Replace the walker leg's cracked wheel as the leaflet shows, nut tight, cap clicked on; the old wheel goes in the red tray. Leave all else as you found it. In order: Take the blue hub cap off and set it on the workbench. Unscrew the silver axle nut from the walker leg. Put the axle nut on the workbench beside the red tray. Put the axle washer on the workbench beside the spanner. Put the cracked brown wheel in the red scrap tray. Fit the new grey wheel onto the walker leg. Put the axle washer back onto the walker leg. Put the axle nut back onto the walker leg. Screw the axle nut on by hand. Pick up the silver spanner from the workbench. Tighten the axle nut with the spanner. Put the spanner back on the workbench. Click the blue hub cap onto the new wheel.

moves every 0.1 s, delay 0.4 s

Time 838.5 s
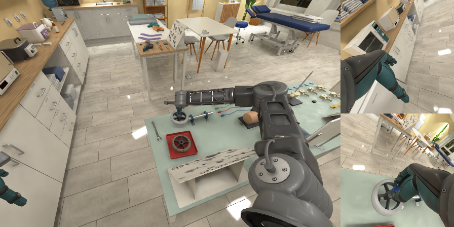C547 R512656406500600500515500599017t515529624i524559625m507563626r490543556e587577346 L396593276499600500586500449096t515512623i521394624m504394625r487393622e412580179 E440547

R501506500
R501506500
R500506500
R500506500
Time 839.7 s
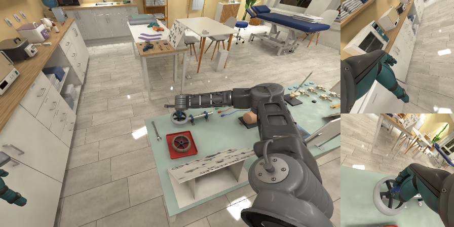C547 R512662406500600501515499599016t515529624i524559625m507563625r490543556e586579346 L396593276499600500586500449096t515512623i521394624m504394625r487393622e412580179 E440547

R500500499
hold
R500501499
hold
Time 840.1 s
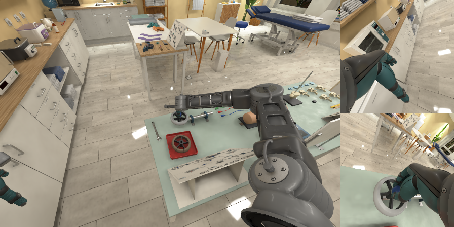C547 R512662407500600501515499599015t515529624i524557624m506562624r490543556e586580346 L396593276499600500586500449096t515512623i521394624m504394625r487393622e412580179 E440547

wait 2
R501501499t501515495i499495498m500492497
Rt500499500i500499500m500499500
Rt500498500i500502500m500502500
Rt500496500i500504500m500504500
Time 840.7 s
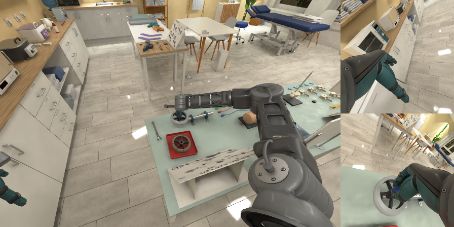C547 R512662406500600501515499599016t516530625i524559624m506563625r490543556e586579346 L396593276499600500586500449096t515512623i521394624m504394625r487393622e412580179 E440547

Rt500491500i501511500m500510500r500499502
Rt500484499i501521500m500519499r500498506
Rt500488499i499518500m500513500r500498508
Rt499494499i499509500m500506500r500498506
Rt499499501r500499504
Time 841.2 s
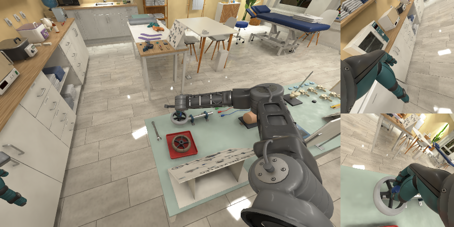C547 R512662406500600500515500599027t516524625i525564625m506568625r490543556e586579346 L396593276499600500586500449096t515512623i521394624m504394625r487393622e412580179 E440547

Rt500500501
R500499500r500500502
R500497500
R500490500
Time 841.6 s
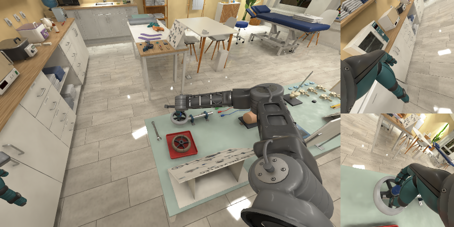C547 R512662406500600500515500599053t515513624i524581625m506581625r490540564e586579346 L396593276499600500586500449096t515512623i521394624m504394625r487393622e412580179 E440547

R500481500
R500473500
R502470499
R507467495t500499500i499502501m500502501
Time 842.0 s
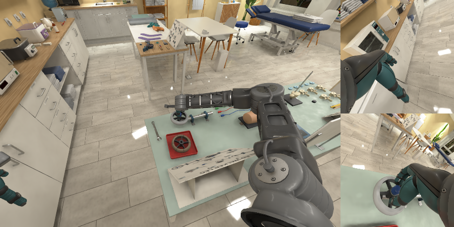C547 R512660406500600500515500599053t515513625i524581625m506581625r490540566e586579346 L396593276499600500586500449096t515512623i521394624m504394625r487393622e412580179 E440547

R514465489
R519463485t500497500i500502500m500503500
R521463484
R521463484t500496500i500503500m500503500
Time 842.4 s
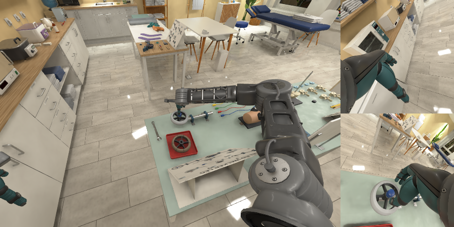C547 R513648405500600501515499599053t515513625i524581625m506581625r490540566e590573345 L396593276499600500586500449096t515512623i521394624m504394625r487393622e412580179 E440547

R521463483
R517471487
R508486494
R501497498
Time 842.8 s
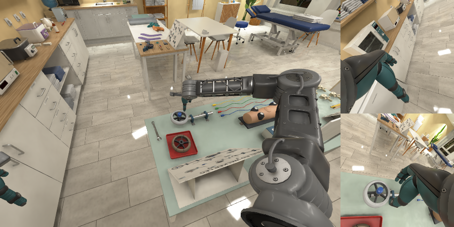C547 R522632399500600501515499599059t515510625i524584625m506584625r490540566e599559339 L396593276499600500586500449096t515512623i521394624m504394625r487393622e412580179 E440547

hold
hold
hold
hold
